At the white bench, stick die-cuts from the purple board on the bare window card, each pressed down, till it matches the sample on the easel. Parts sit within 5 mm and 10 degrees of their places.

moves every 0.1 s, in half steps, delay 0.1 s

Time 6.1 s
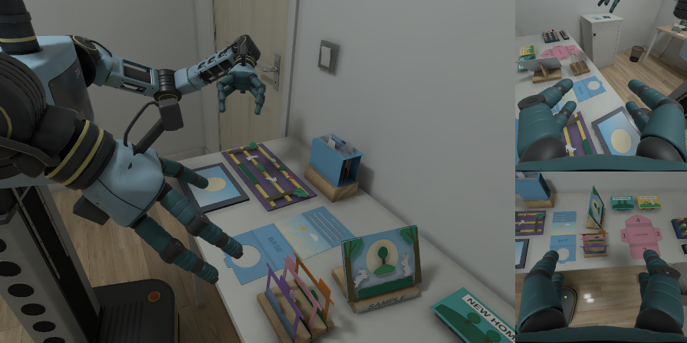C533 R488562318564573525540496408112t519434631i519566631m481566631r481434631e382545286 L493574441496541409400497502070t519542628i519456630m481456630r481544630e427585506

R627550482512478484500 L544560521519480503500t500488488i500513486m500513486r500487486
R626550480512478484500 L542562520519480503500t500492492i500510489m500510489r500490489
R626550480512478484500 L540562520519480503500t500492496i500508493m500508493r500492493
R626550480512480484500 L535564519519480503500t500497498i500508496m500508496r500492496
R627548482512480484500 L535566519518480501500t500495499i500503498m500503498r500497498
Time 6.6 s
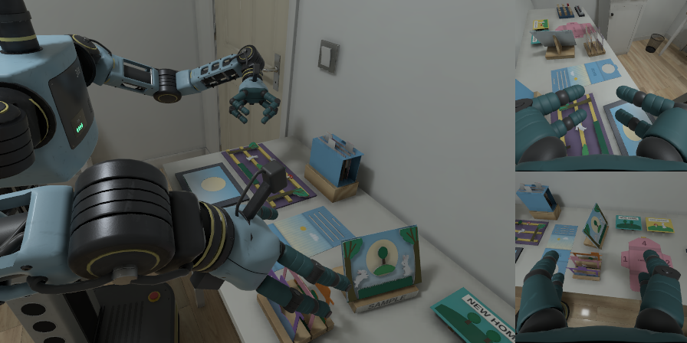C533 R515573314565563543555500417112t519434631i519566631m481566631r481434631e404548282 L503588445508553415401495488033t519524610i519474611m481474611r481526611e428584506

R619546483510482486500 L531568517518482501500t500497500i500505499m500505499r500495499
R605540486510484486500 L531570515518482501500t500497499i500504498m500504498r500496498
R577530490506488489500 L526570514519480503500t500499500i500503500m500503500r500497500
R552518494505492491500 L524572512519480503500t500497499i500504498m500504498r500496498
L520572511516480501500t500500501i500500501m500500501r500500501
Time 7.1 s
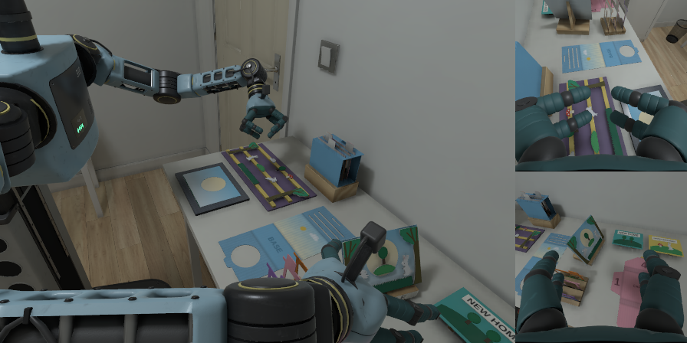C533 R539583310563553557567501426112t519434631i519566631m481566631r481434631e428553286 L511603448518564425404496474022t519519609i519481608m481481608r481519608e428585505

R508500499 L518574509516480501500
L513572508516482501500
L509568507516482501500t500501500
R498498502 L507552505514486502500
L503536504
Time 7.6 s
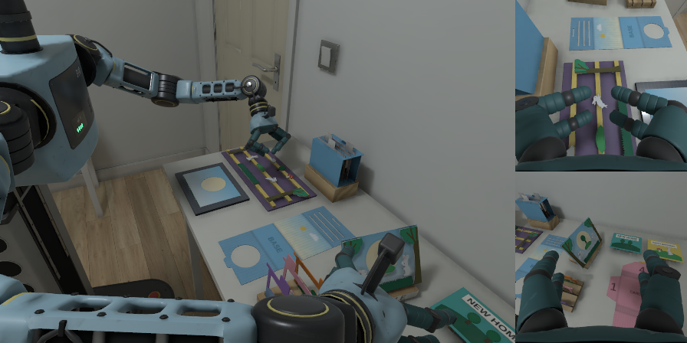C533 R543584310563551558568500427112t519434631i519566631m481566631r481434631e432554287 L515619450526573437408499460021t519519609i519481609m481481609r481519609e427588504

L500518502
L498508502502498500500
hold
hold
hold
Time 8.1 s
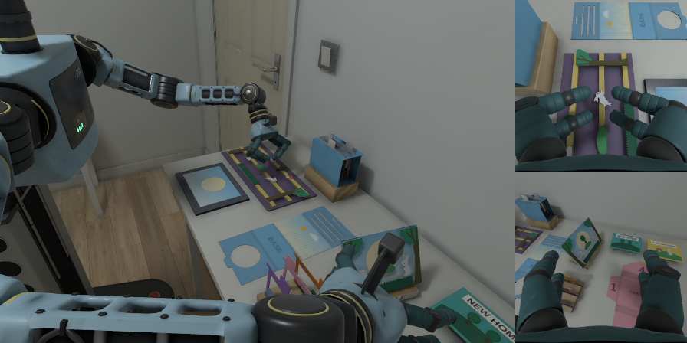C533 R543584310563551558568500427112t519434631i519566631m481566631r481434631e432554287 L516624451528575441410500456022t519519609i519481609m481481609r481519609e426589503

hold
hold
R496496503 L494498503
hold
hold
R496496501
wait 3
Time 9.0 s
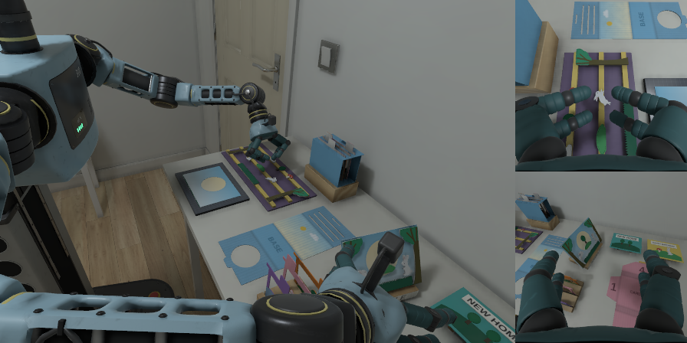C533 R543584310563551558568500427112t519434631i519566631m481566631r481434631e432554287 L516624451529575441410500456022t519519609i519481609m481481609r481519609e426589504

L505510483t500499500i500501500m500501500r500499500
L513524466500498500500
L518540457
L516544459
L510534474
hold
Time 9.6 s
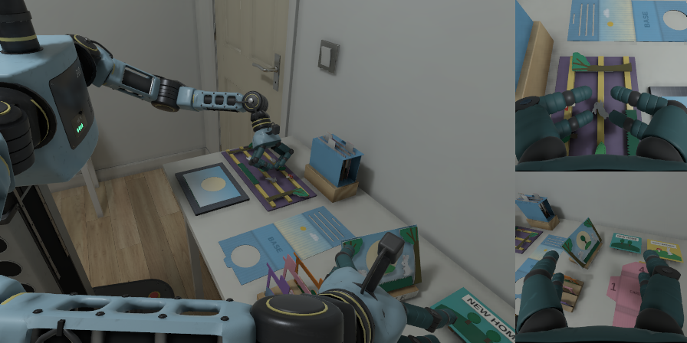C533 R543584309563551558568500426112t519434631i519566631m481566631r481434631e432554287 L518629445529575441410500456020t519518609i519482609m481482609r481518609e429590499

hold
hold
hold
hold
L500510502500502498500
L503520506
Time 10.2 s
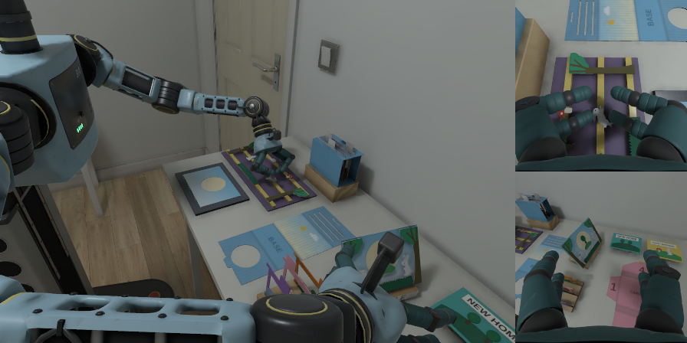C533 R543584310563551558568500427112t519434631i519566631m481566631r481434631e432554287 L519632443529575441410500456020t519518609i519482609m481482609r481518609e429591497

L503524506498502498500
L501518504t500495500i500505500m500505500r500495500
L500510502
L498504500t500495500i500505500m500505500r500495500
L498502500t500495500i500505500m500505500r500495500
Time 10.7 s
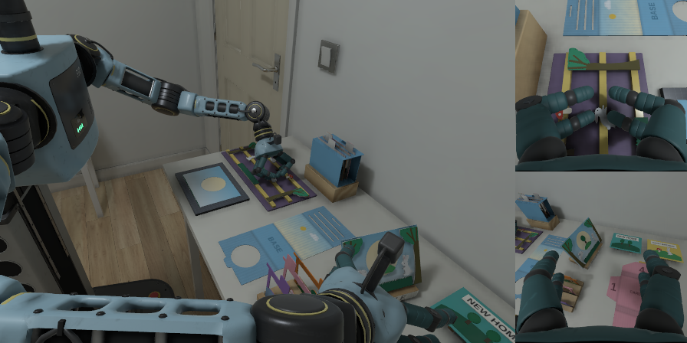C533 R543584310563551558568500427112t519434631i519566631m481566631r481434631e432554287 L520636444529575440410500457014t519515609i519485609m481485609r481515609e430591496

Lt500495500i500505500m500505500r500495500
Lt500495500i500505500m500505500r500495500
Lt500495500i500505500m500500499r500499500
Lt500495500i500505500m500500499r500500499
Lt500500499i500501499m500503498r500498498
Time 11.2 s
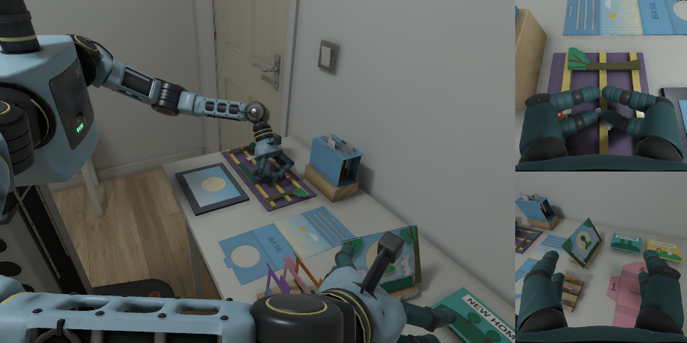C533 R543584310563551558568500427112t519434631i519566631m481566631r481434631e432554287 L520636444529575440410500457000t519508609i519492609m481489610r481511610e430592496

L498496502t500499498i500502497m500506497r500495497
L498490502t500500498i500501498m500504498r500496498
L498482500i500502498m500505497r500495497
L496478501i500500499m500504498r500496498
L496482501
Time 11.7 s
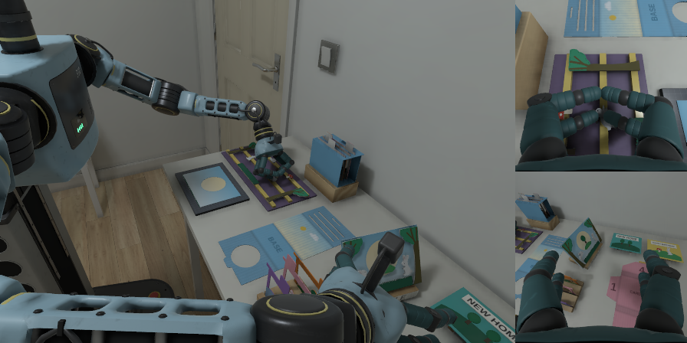C533 R543584310563551558568500427112t519434631i519566631m481566631r481434631e432554287 L520634443529575440410500457000t519507608i519493608m481489610r481511610e430591496

hold
Li500501500
Lt500499499i500503498m500505496r500495496
hold
Lt500500501i500501500m500504498r500496498
L492496501t500500501
L480494503
L456492505e468516525
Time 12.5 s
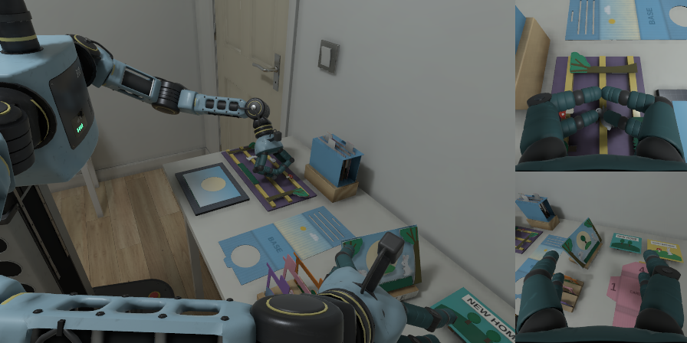C533 R543584310563551558568500427112t519434631i519566631m481566631r481434631e431554287 L520633443529575440410500457000t519507609i519493608m481489610r481511610e430591497

L426490507t500499498i500502498m500505496r500495496e444524545
L400490508
L382492510t500499499
L372494510t500500501i500501500m500504498r500496498
L370498510
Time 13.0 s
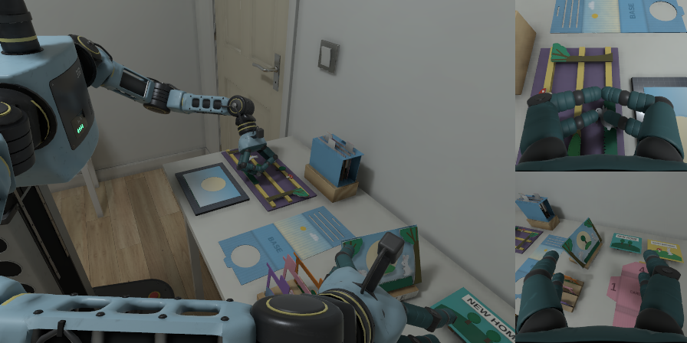C533 R543584310563551558568500427112t519434631i519566631m481566631r481434631e432554287 L505631445530575441410501456000t519507608i519493607m481489610r481511610e418595507

L370500508
L370502508t500499499i500500499m500504497
L372504508i500502498m500506496r500495496
L378510509
L396514508500500502500t500499499
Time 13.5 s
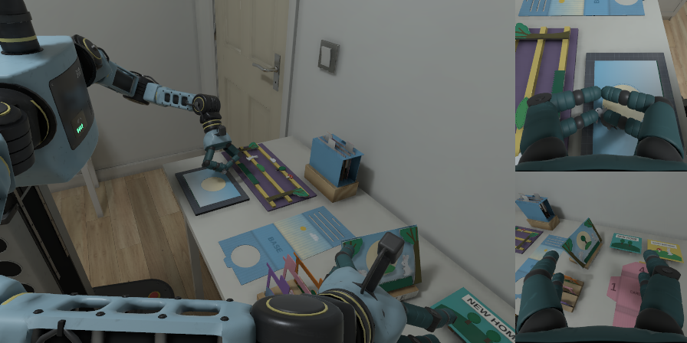C533 R543584310563551558568500427112t519434631i519566631m481566631r481434631e432554287 L478631447530575441410501456000t519507608i519493608m481489610r481511610e396592521

L424518506t500499500i500501500m500504497r500496497
L454514503t500499500
Lt500499500
L490504502t500500499
hold
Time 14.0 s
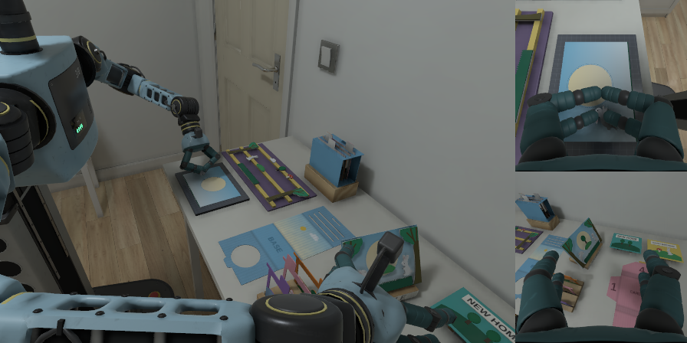C533 R543584310563551558568500427112t519434631i519566631m481566631r481434631e432554287 L463634448530575441410501456000t519507608i519493608m481489610r481511610e385586526

hold
Li500500499
Lt500499500
L498506500500498498500
L496512501500496498500i500502498m500505496r500495496
L494516501t500499499
